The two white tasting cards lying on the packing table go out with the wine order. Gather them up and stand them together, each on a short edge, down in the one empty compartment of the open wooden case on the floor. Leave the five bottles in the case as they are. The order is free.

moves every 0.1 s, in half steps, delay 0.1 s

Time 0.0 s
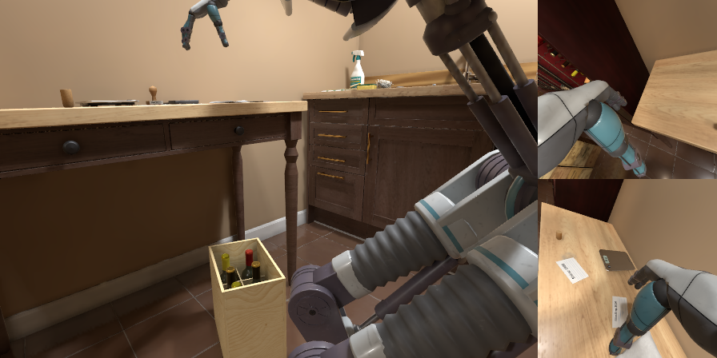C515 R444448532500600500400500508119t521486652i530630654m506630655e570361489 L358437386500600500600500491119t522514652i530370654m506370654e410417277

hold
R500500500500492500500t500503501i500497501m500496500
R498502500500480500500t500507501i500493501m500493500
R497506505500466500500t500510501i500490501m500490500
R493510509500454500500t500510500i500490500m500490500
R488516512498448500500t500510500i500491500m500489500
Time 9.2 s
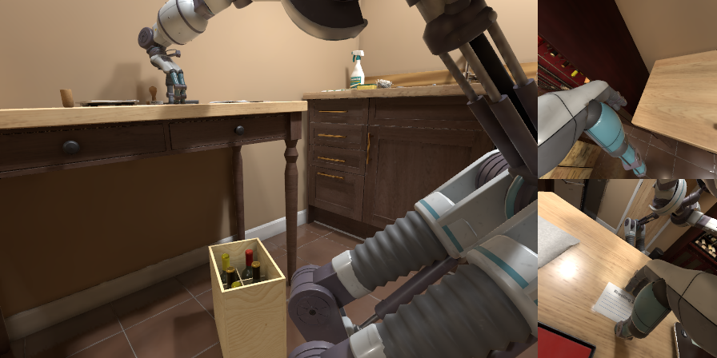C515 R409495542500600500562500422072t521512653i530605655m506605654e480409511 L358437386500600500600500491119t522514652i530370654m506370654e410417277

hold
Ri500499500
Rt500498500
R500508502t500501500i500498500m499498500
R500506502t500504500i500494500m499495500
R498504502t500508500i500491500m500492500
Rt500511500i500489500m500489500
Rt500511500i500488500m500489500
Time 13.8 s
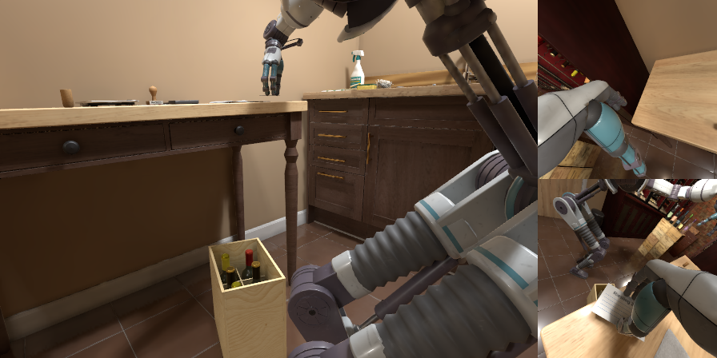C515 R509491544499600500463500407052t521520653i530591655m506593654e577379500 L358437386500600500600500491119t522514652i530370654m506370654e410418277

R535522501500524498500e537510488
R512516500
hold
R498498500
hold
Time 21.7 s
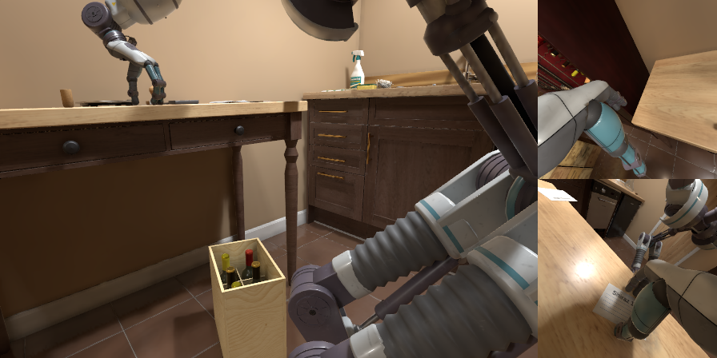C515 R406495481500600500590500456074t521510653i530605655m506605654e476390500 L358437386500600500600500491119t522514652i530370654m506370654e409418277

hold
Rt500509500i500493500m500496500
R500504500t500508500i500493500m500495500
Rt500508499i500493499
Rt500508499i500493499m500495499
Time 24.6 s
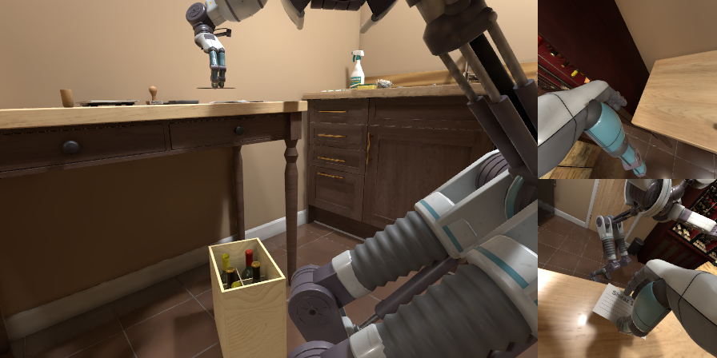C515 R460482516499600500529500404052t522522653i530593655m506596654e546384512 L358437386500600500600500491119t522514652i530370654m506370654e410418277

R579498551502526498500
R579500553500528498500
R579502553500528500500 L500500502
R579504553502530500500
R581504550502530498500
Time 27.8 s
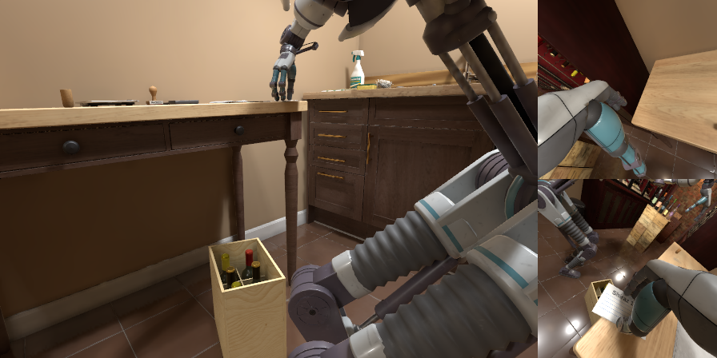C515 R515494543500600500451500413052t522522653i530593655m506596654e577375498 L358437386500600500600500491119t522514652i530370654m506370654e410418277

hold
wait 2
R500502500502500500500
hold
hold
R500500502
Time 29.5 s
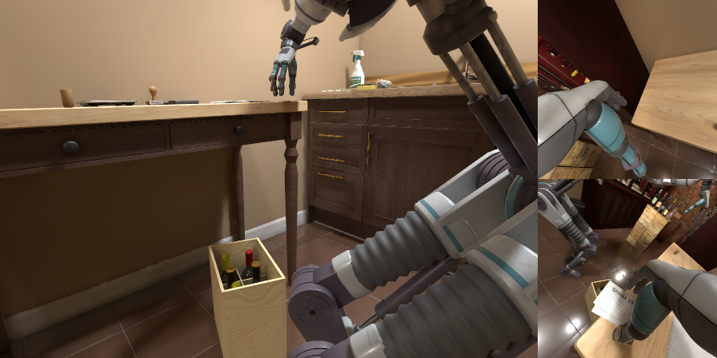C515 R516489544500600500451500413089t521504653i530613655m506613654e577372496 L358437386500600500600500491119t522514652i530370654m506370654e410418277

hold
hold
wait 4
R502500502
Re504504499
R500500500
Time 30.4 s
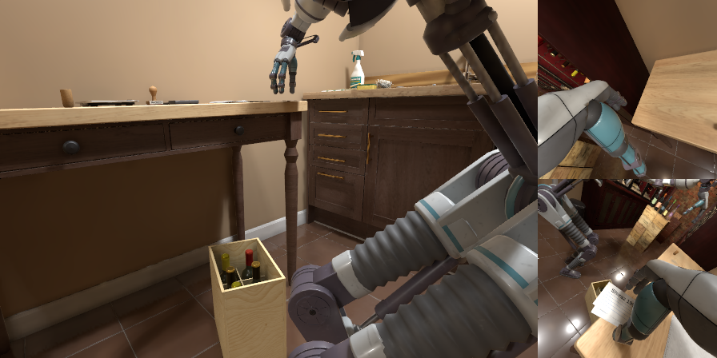C515 R516488545500600500451500413088t521504653i530613655m506612654e577372495 L358437386500600500600500491119t522514652i530370654m506370654e410418277

hold
Rt500499500i499501500m500499500
Rt500496500i498505500m500486498
Rt500490500i495511499m501461480
Rt500486499i493513498m502447453
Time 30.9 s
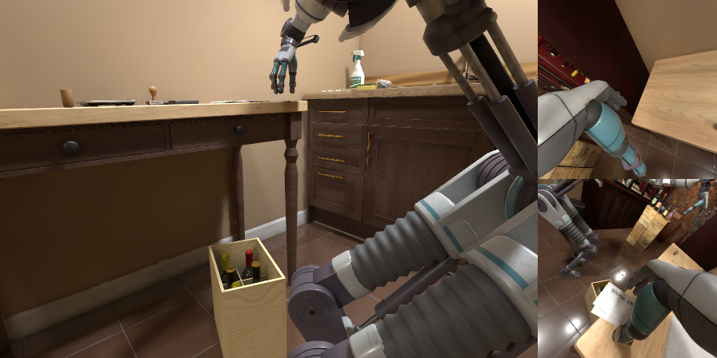C515 R516488544500600500451500413086t521499653i528619655m506593649e578372495 L358437386500600500600500491119t522514652i530370654m506370654e409418277

Rt500487499m502462447
Ri497506499m502484464
hold
Rm500499495
hold
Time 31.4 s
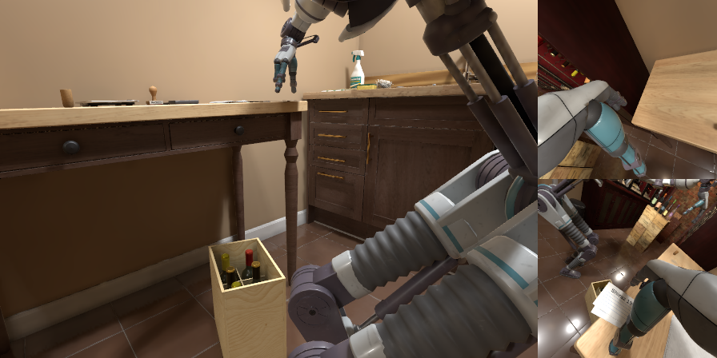C515 R516488544500600500451500413085t521486652i522630653m509554595e578372495 L358437386500600500600500491119t522514652i530370654m506370654e409418277

hold
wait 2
Re486490500
Re473482498
Re469478497
Re469480497
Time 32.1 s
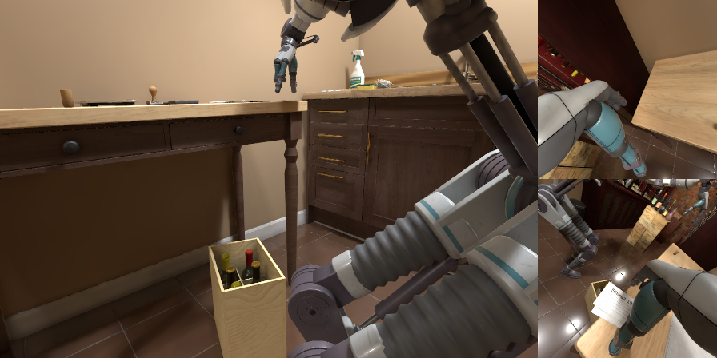C515 R516488544500600500451500413085t521486652i522630653m508554593e573369495 L358437386500600500600500491119t522514652i530370654m506370654e409418277

R510498497497496496500t500503501i499490502
R528498488490488489500t500507502i499487502
R547498479483482482500t500510501i500486501
R562498470476476477500t500511501i500489500
R570492467472472476500t500510500i500490500
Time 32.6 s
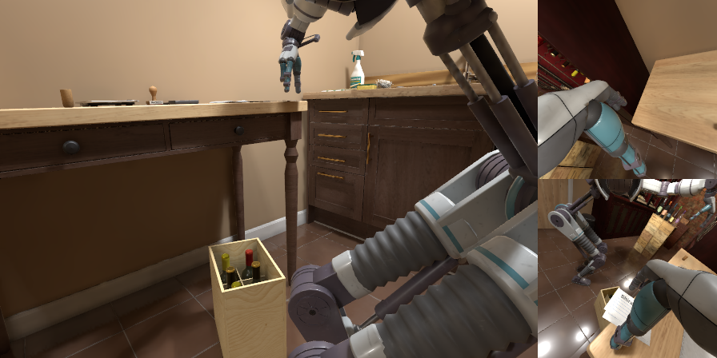C515 R526488540511599490462495408066t522497654i521612655m508554593e566367496 L358437386500600500600500491119t522514652i530370654m506370654e409418277

R572488467468470477500t500510500i500490500
R576496470471470480500t500510500i500490500
R582512477476468489500t500510500i500489500e470508517
R581536488490470500500t500509500i500489500
R571562503509472507500t500509500i501489500
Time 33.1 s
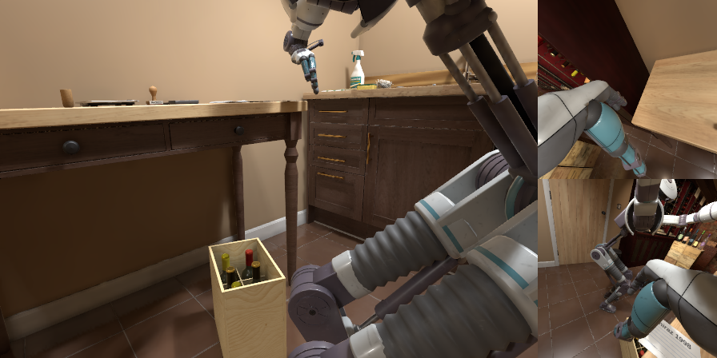C515 R545488533527593476484479403044t521511654i521597655m508554593e561369499 L358437386500600500600500491119t522514652i530370654m506370654e409418277

R563580515524472512500t500509500i501489500
R558586520534474513500t500510500i501495500
R552586522539476514500t500510500i500495500e536498486
R544584524541476514500t500510500e536500484
R538582521542476512500t500501499i500495499m500500499e530500487
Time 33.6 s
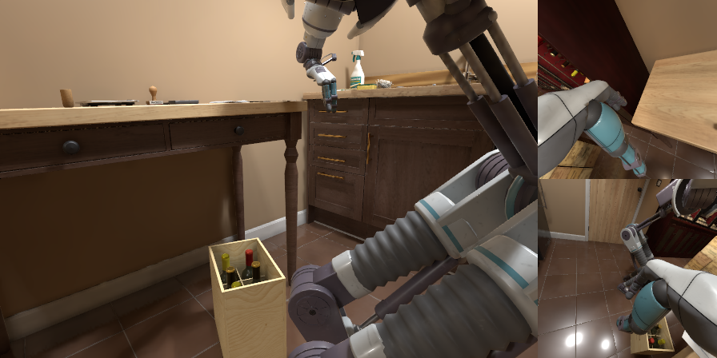C515 R561512539517598509510508401022t521527654i523585655m508554593e569370498 L358437386500600500600500491119t522514652i530370654m506370654e409418277

R531580518542476512500t500505499i501493499m500500497
R520574513542474512500t500503500i500501500m500501500
R513572506540474512500t500503500i500501500
R506564497539474514500t500505499i500497499m500500499
R500558490537472515500t500501500i500501500m500500501
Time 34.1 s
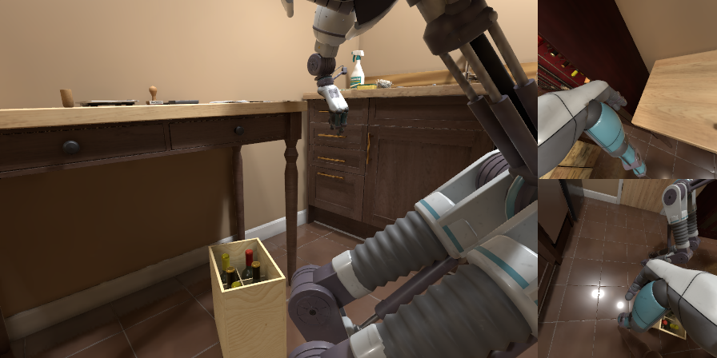C515 R565530544502591542527540412017t522531653i523583654m508555592e571371497 L358437386500600500600500491119t522514652i530370654m506370654e409418277

R496544486532474513500
R493526483522480511500
R494516485515484508500
R494512485513486508500
R494512485511486508500
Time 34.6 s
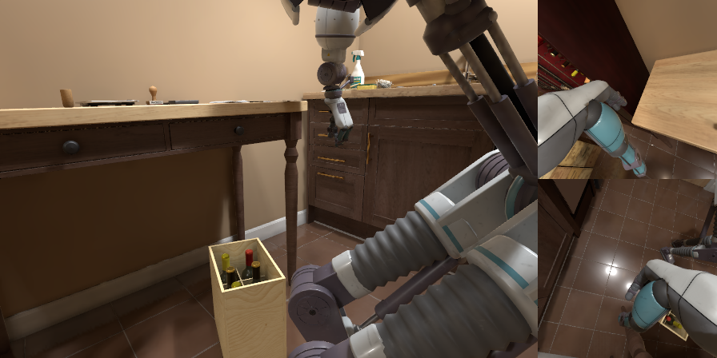C515 R563538541484578560537561430017t522532653i523584654m508554593e559370501 L358437386500600500600500491119t522514652i530370654m506370654e409418277

R495510483511484508500
R495508479511482508500
R494504477512480510500
R494502475514478512500
R497494470516472514500
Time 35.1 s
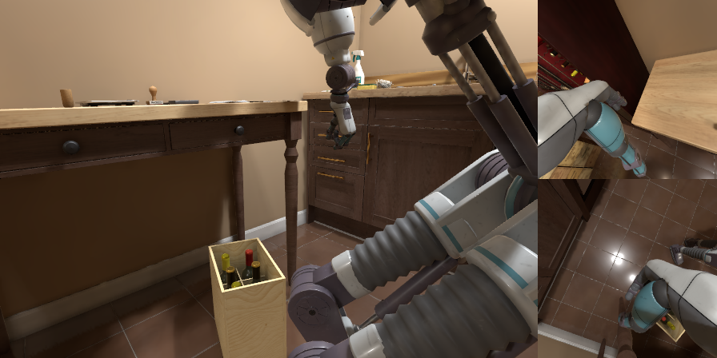C515 R560540536465568565541573446017t522532653i523584654m508554593e533375508 L358437386500600500600500491119t522514652i530370654m506370654e409418277

R497482464519466517500 L502498500
R491468467519462521500
R488456472518462526500
R485444480518466528500
R482436487519468530500e527490492
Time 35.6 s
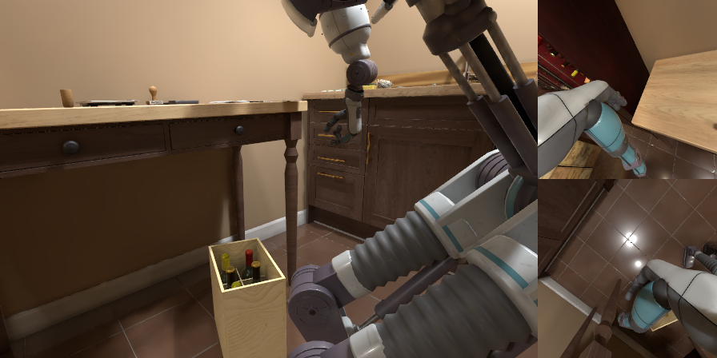C515 R557531528437550559540587470017t522532653i523584654m508555593e535376509 L358437386500600500600500491119t522514652i530370654m506370654e409418277

R476430491519468531500e529486490
R473424494518470536500
R473416498518474538500
R476414500516476538500
R478424501513480534500
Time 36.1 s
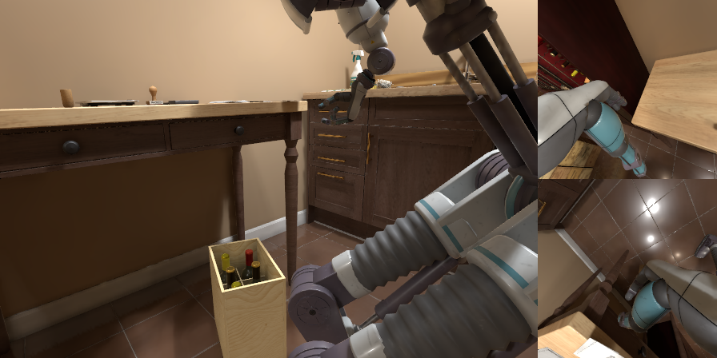C515 R549509526413518546516598493017t522532653i523584654m508555593e543371505 L358437386500600500600500491119t522514652i530370654m506370654e409418277

R484440500510484527500
R492466501506492515500
hold
hold
hold
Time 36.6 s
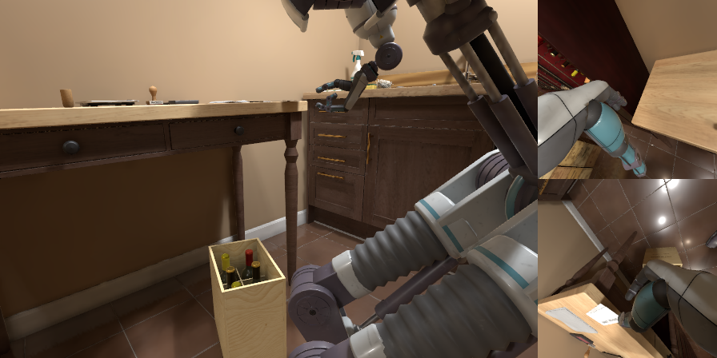C515 R546498525408501538501600500017t522532653i523584654m508555593e548368502 L358437386500600500600500491119t522514652i530370654m506370654e409418277

R477500510
R454500517
R443500523500502502500
R443500523
R443500525500504500500
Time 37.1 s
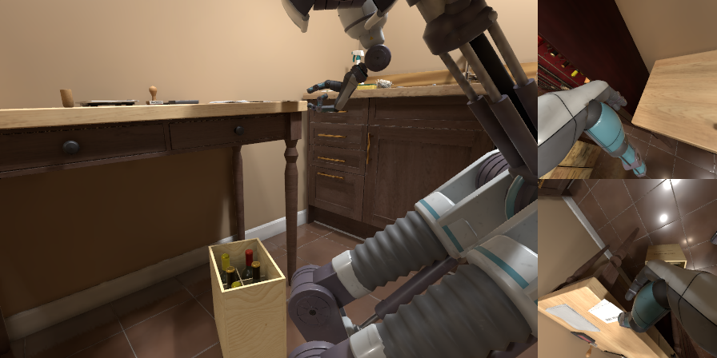C515 R537498529408500539500600500017t522532653i523584654m508555593e546366501 L358437386500600500600500491119t522514652i530370654m506370654e409418277

R445502527500504500500
R457500523
R470500517500502500500
R485500508
hold
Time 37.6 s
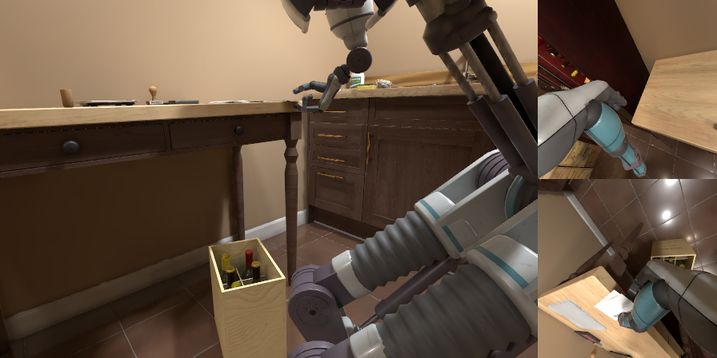C515 R526498535409499541499600500017t522532653i523584654m508555593e543363499 L358437386500600500600500491119t522514652i530370654m506370654e409418277

R500500500
hold
Rt500502500
Rt500505500i500497500
hold
Rt500504500i500497500
Rt500504500i500497500
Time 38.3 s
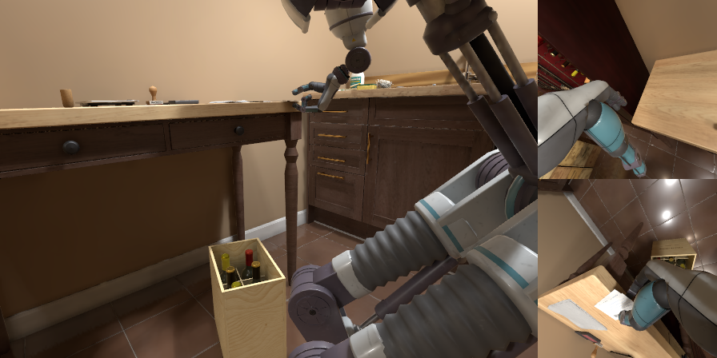C515 R526498535409500541500600500011t522536653i523581654m508554593e543363498 L358437386500600500600500491119t522514652i530370654m506370654e409418277

Rt499504500i500497500
Rt499504500i500496500
Rt500504500i500496500
Rt500504500i500496500
Rt500504500i500496500
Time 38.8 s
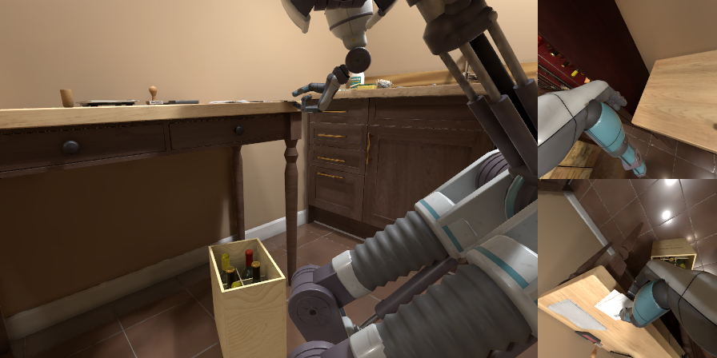C515 R526498535409500541500600500002t521543653i524576655m508555593e543363498 L358437386500600500600500491119t522514652i530370654m506370654e409418277

Rt500504500i501496500
Rt500504500i501496500
Rt500504500i501496500
Rt500505500i500496500
Rt500501500i499500500
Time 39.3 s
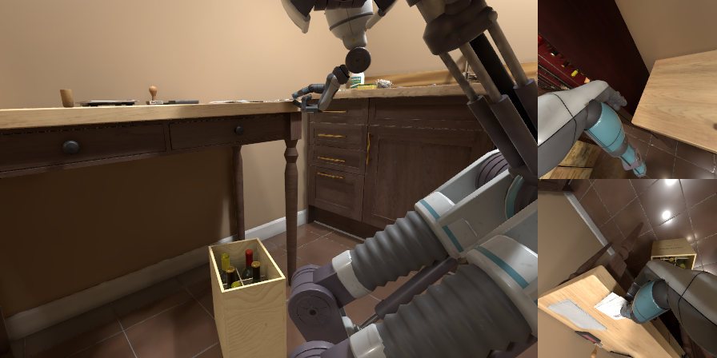C515 R526498535409500541500600500000t521548654i525571655m508555593e543363499 L358437386500600500600500491119t522514652i530370654m506370654e409418277

Rt500503498i500497498m500500499
Rt501507497i501492497m500499496
Rt501511496i502489496
Rm500500496
Rm500500496
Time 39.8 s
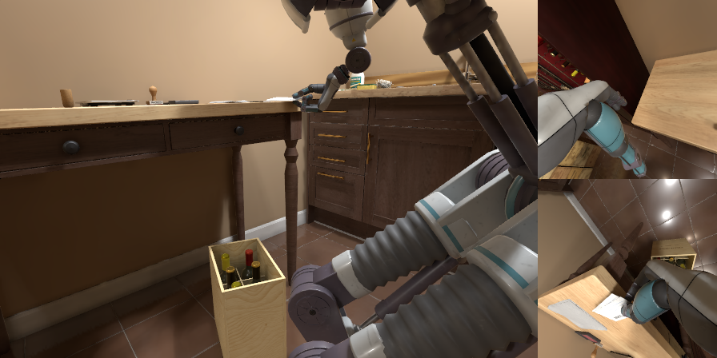C515 R526498535409500541500600500000t521549653i525569654m508554589e543363499 L358437386500600500600500491119t522514652i530370654m506370654e409418277

Rm500500496
R502498498m500500496
R509488495m501500496
R523478490m501500496
R551472476
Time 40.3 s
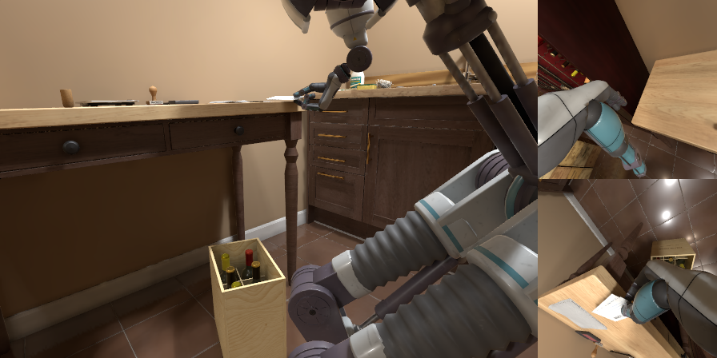C515 R528496534409500541500600500000t521549653i525569654m509554582e543362497 L358437386500600500600500491119t522514652i530370654m506370654e409418277

R581474463t502510497m500501497
R596488455500500498500
R594508451498500498500
R573536448490498498500
R544562447481494495500
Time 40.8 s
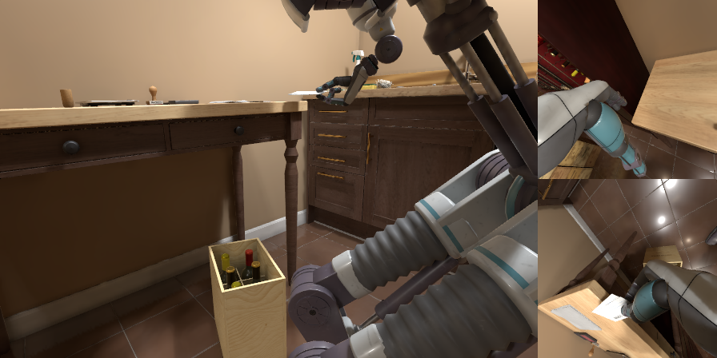C515 R550496522409503541502600497000t521550653i525569654m509555580e548366500 L358437386500600500600500491119t522514652i530370654m506370654e409418277

R509580450474492492500e502554540
R481588452470492490500
R466590451470490488500
R464588451470490486500
R466586449472490486500
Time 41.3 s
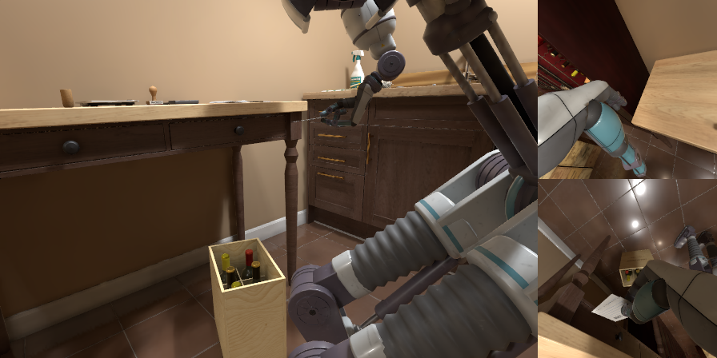C515 R546519508407520531511595472000t521550653i525569654m509555580e545380510 L358437386500600500600500491119t522514652i530370654m506370654e409418277

R467582444471490484500
R467580440473488484500
R468578438473486484500e485540522
R470578438475486482500e491540520
R472576435475486482500
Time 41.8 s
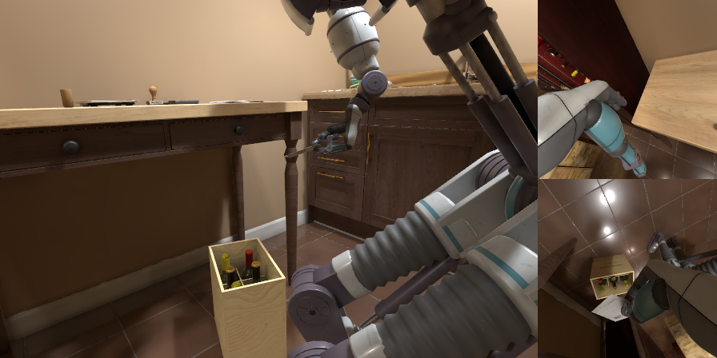C515 R538539493408537516526585454000t521550653i525569654m509555580e542390516 L358437386500600500600500491119t522514652i530370654m506370654e409418277

R471574432477484479500
R473572429479484479500
R473570427481482479500
R472570425481482479500
R474568425483480478500
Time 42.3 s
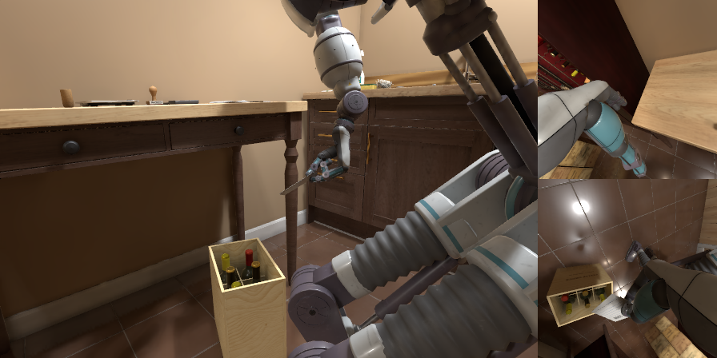C515 R530561471417555491549566444000t521550653i525569654m509555580e539406523 L358437386500600500600500491119t522514652i530370654m506370654e409418277

R474566423486480478500
R472566421489480479500
R470558426491480481500
R480538450494486485500
R488520474497492490500
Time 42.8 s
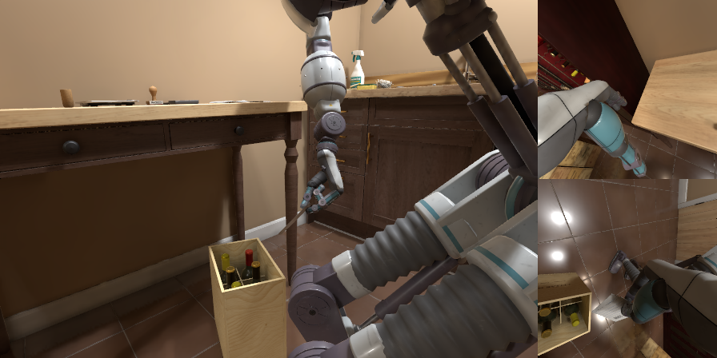C515 R525576453429565473567552448000t521550653i525569654m509555580e540421526 L358437386500600500600500491119t522514652i530370654m506370654e409418277

R494512485499496494500
R494510485499496496500
R494510485499496496500
R494512487499496496500e518518499
R494512487499496496500e528518500 Le500502500
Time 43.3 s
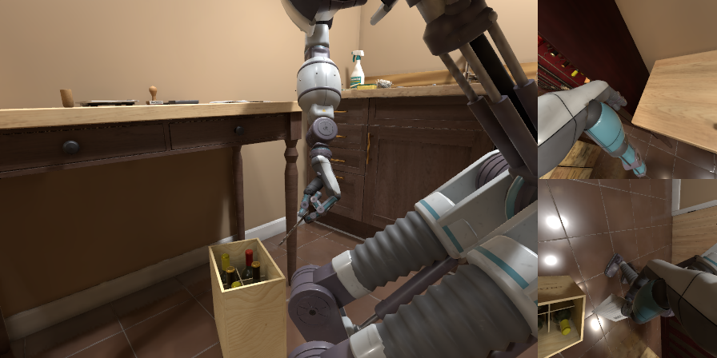C515 R523580448434568469573548451000t521550653i525569654m509555580e543428527 L358437386500600500600500491119t522514652i530370654m506370654e409418277

R494512485e531520501
R493512483499496496500e522522501 Le500494498
R492510485499496496500
R489512481499494494500
R476530459500490490500
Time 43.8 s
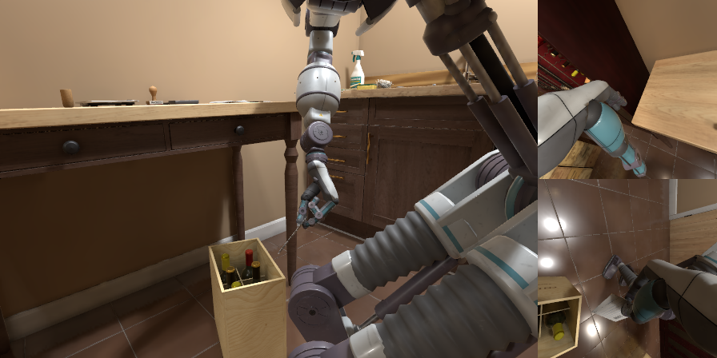C515 R521583444438571466576545453000t521550653i525569654m509555580e547434527 L358437386500600500600500491119t522514652i530370654m506370654e410417277

R454548438503484481500
R435554433511484476500
R426548442516488471500
R428534466520496471500
R440518491522504470500
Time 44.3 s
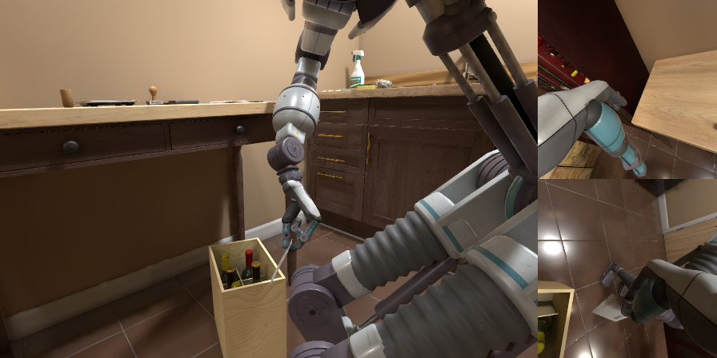C515 R508595430456583466588532465000t521550653i525569654m509555580e540457527 L358437386500600500600500491119t522514652i530370654m506370654e410417277

R453506513522510470500
R468500527522512470500
R491492544520516471500
R508486555516518471500
R523484555512516476500
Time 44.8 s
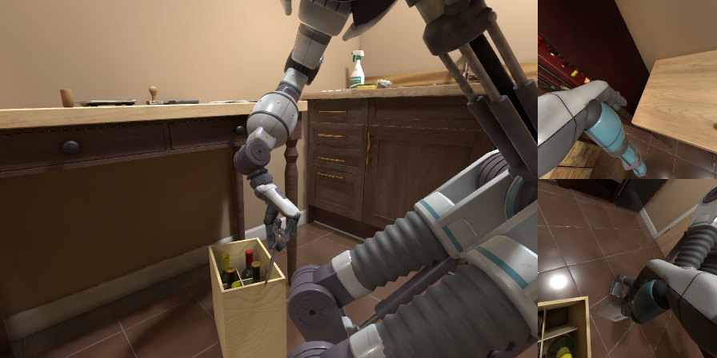C515 R502595439481597488590513458000t521550653i525569654m509555580e532467526 L358437386500600500600500491119t522514652i530370654m506370654e410417276

R523488543507512483500
R515494522
R505498507501502496500
hold
hold
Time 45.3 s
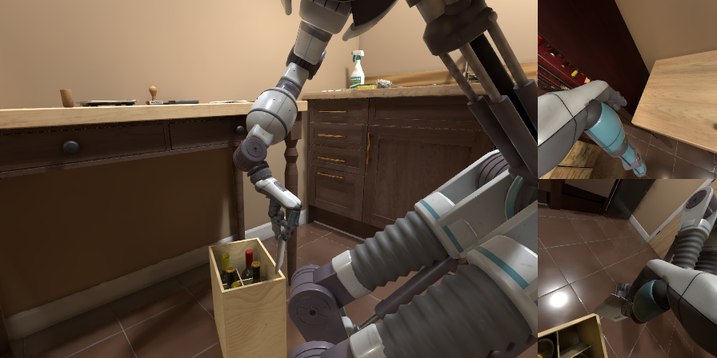C515 R505594445489599492588507454000t521550653i525569654m509555580e533464526 L358437386500600500600500491119t522514652i530370654m506370654e410418277

hold
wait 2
Re510506498
hold
Re514508498
hold
